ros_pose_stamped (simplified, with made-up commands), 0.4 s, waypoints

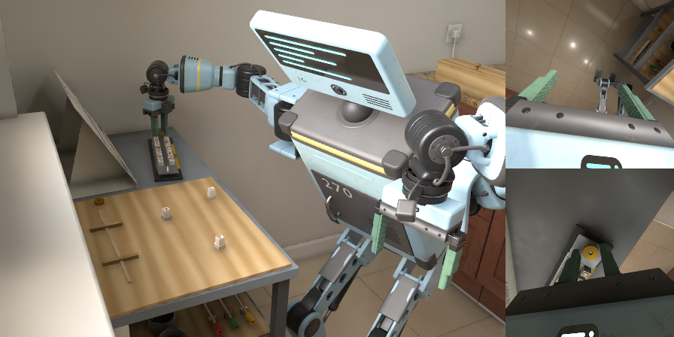R 176 -782 46, 2 0 -100, -96 -28 -1, 34. L 420 323 229, 0 0 -100, 0 -100 0, 110. Base. Camera 1056 626 697, -62 -65 -43, -74 68 3
right_pose: {position: {x: 0.1757, y: -0.7816, z: 0.0460}, orientation: {x: -0.800, y: 0.600, z: -0.008, w: 0.004}}
right_gripper: {position: 0.0344}
left_pose: {position: {x: 0.4204, y: 0.3232, z: 0.2294}, orientation: {x: 1.000, y: 0.001, z: 0.001, w: 0.000}}
left_gripper: {position: 0.1100}
base: {forward: 0.0000, left: 0.0000, turn_left: 0.000}

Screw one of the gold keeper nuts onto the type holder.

right_pose: {position: {x: 0.1752, y: -0.7815, z: 0.0464}, orientation: {x: -0.629, y: 0.777, z: -0.006, w: 0.002}}
right_gripper: {position: 0.0224}
left_pose: {position: {x: 0.4205, y: 0.3231, z: 0.2290}, orientation: {x: 1.000, y: 0.001, z: 0.000, w: 0.000}}
base: {forward: -0.0007, left: -0.0001, turn_left: 0.000}
